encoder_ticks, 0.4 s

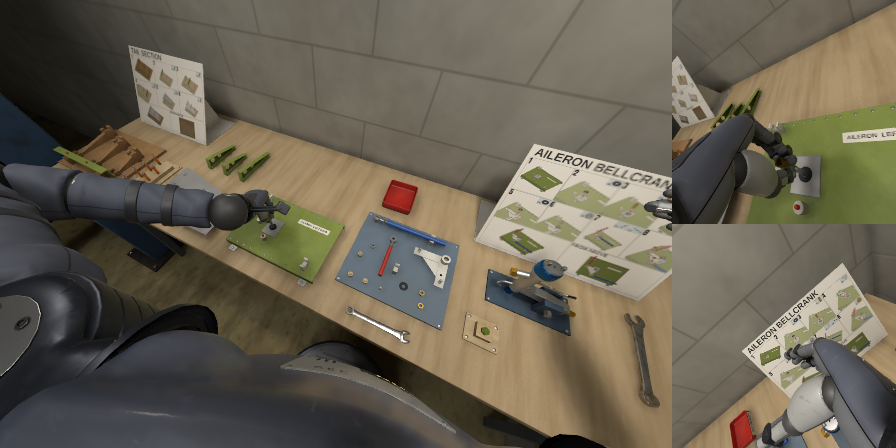R joints -10 58 44 131 -110 75 -81, 462 -384 359, 58 69 -43, 63 -72 -29, 96, tips 15 -12 123, 21 106 124, 4 106 125, -13 107 122, -28 104 102. L joints 89 75 -124 132 18 -66 104, 435 325 78, 9 1 -100, -93 -35 -9, 1, tips 15 -38 124, 23 -52 125, 5 -57 125, -10 -43 56, -22 -42 51. Torso joints 761. Base. Head 17 56. Camera 119 20 613, 54 16 -83, 29 -96 0
1929,2711,2549,3535,795,2905,1126,96,15,-12,123,21,106,124,4,106,125,-13,107,122,-28,104,102,3058,2903,640,3551,2255,1293,3228,1,15,-38,124,23,-52,125,5,-57,125,-10,-43,56,-22,-42,51,761,0,0,2048,2239,2682

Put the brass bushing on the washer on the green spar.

1929,2711,2550,3535,795,2905,1125,96,15,-12,123,21,106,124,4,106,125,-13,107,122,-28,104,102,3054,2896,641,3548,2254,1292,3232,0,15,-42,123,23,-50,124,6,-52,123,-10,-43,57,-21,-41,51,761,0,0,2048,2239,2681
